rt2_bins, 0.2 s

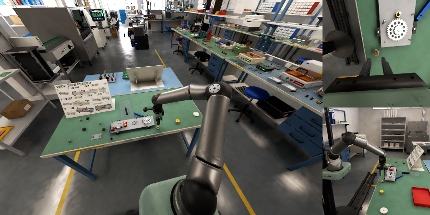R 544 42 891, 0 1 -100, 100 0 0, 31. Base. Camera 12 132 1565, 70 -16 -70, -22 -98 0

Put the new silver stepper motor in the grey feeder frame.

0 128 128 125 128 128 128 184 128 128 128
